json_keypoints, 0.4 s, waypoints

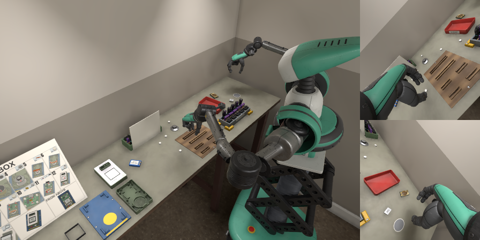R 478 -418 204, 0 0 -100, 98 17 0, 44, tips 15 17 125, 24 76 125, 6 76 126, -10 41 66, -22 39 59. L 474 197 157, 0 0 -100, -87 49 0, 25, tips 15 -26 124, 23 -67 125, 6 -67 125, -10 -40 66, -21 -39 60. Base. Camera 79 1049 964, 38 -69 -62, -88 -48 0
{"right": {"points": [478.7, -418.0, 323.6, 446.9, -423.5, 203.8, 509.4, -412.5, 203.5], "thumb": [14.6, 17.4, 124.7], "index": [23.8, 76.0, 125.5], "middle": [6.2, 75.8, 125.8], "ring": [-10.0, 40.5, 65.7], "little": [-21.5, 39.4, 59.5]}, "left": {"points": [473.8, 197.5, 276.9, 454.2, 208.3, 156.9, 493.8, 186.0, 157.0], "thumb": [14.9, -26.3, 124.5], "index": [23.3, -66.6, 125.0], "middle": [6.5, -66.9, 125.4], "ring": [-9.6, -40.4, 66.1], "little": [-21.0, -39.4, 59.7]}, "base": [0.0, 0.0, 0.000]}

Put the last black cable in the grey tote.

{"right": {"points": [479.4, -418.3, 323.4, 447.6, -423.8, 203.6, 509.9, -412.8, 203.2], "thumb": [14.7, 16.7, 124.7], "index": [23.8, 76.2, 125.5], "middle": [6.1, 75.1, 125.8], "ring": [-10.0, 39.9, 66.2], "little": [-21.4, 39.5, 59.5]}, "left": {"points": [478.4, 220.6, 262.9, 458.9, 231.6, 142.8, 498.4, 208.8, 143.0], "thumb": [14.8, -26.5, 124.5], "index": [23.2, -66.6, 125.0], "middle": [6.4, -67.0, 125.3], "ring": [-9.6, -40.4, 65.5], "little": [-20.8, -39.4, 59.8]}}
